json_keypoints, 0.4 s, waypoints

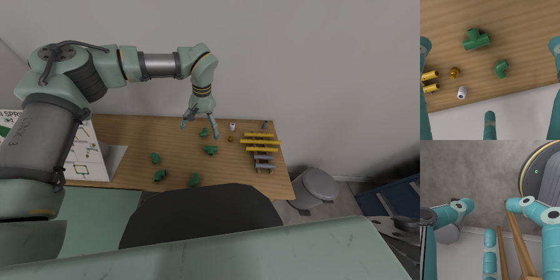R -126 -517 90, -5 0 -100, 50 87 -3, 46, tips 0 -31 146, 27 15 146, -27 16 147. L 493 -30 185, 1 2 -100, -4 100 2, 142, tips 0 82 147, 71 -41 147, -71 -41 147. Base. Head -7 53. Camera 97 -12 599, 60 -7 -80, -12 -99 0
{"right": {"points": [-119.6, -517.1, 209.9, -142.6, -545.6, 91.0, -109.6, -488.3, 89.2], "thumb": [0.0, -30.7, 146.5], "index": [27.0, 15.2, 146.3], "middle": [-27.2, 15.8, 146.6]}, "left": {"points": [492.1, -32.0, 304.6, 489.5, 51.3, 186.2, 496.2, -110.7, 183.1], "thumb": [0.0, 82.0, 146.6], "index": [71.1, -41.1, 146.5], "middle": [-71.1, -41.1, 146.5]}, "base": [0.0, 0.0, 0.000], "head": [-0.119, 0.919]}

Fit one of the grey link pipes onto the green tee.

{"right": {"points": [-119.6, -517.1, 209.9, -142.7, -545.8, 91.0, -109.6, -488.3, 89.2], "thumb": [0.0, -31.5, 146.4], "index": [27.1, 15.4, 146.2], "middle": [-27.0, 15.5, 146.5]}, "left": {"points": [479.1, -60.1, 286.1, 451.0, 15.9, 166.1, 506.4, -136.4, 166.1]}, "head": [-0.121, 0.919]}
